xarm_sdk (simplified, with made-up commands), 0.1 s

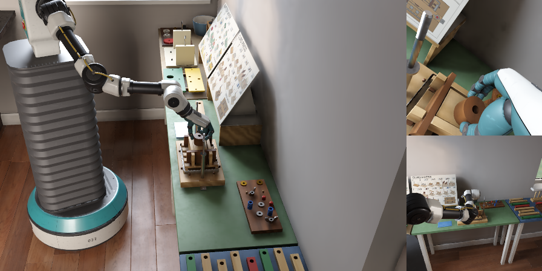R 433 -680 145, 0 -1 -100, 94 -34 1, 39, tips 15 18 125, 24 72 125, 6 73 126, -10 43 56, -22 42 51. Base. Camera -247 -2023 1195, 38 73 -57, 90 -44 3
arm.set_servo_cartesian([432.9, -679.6, 144.9, 179.6, 0.6, 70.3])
arm.set_gripper_position(348)
arm.move_thumb(15.2, 18.2, 124.5)
arm.move_index(24.0, 71.7, 125.2)
arm.move_middle(6.4, 73.3, 125.6)
arm.move_ring(-9.9, 43.1, 56.1)
arm.move_little(-21.9, 41.6, 51.1)
base.move(0.0, 0.0, 0.0)

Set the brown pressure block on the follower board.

arm.set_servo_cartesian([432.9, -679.7, 144.5, 179.7, 0.6, 70.3])
arm.set_gripper_position(432)
arm.move_thumb(15.2, 12.7, 124.5)
arm.move_index(24.0, 77.8, 125.1)
arm.move_middle(6.4, 79.4, 125.5)
arm.move_ring(-10.0, 42.3, 57.6)
arm.move_little(-21.2, 40.8, 51.3)
base.move(0.1, 0.1, 0.0)
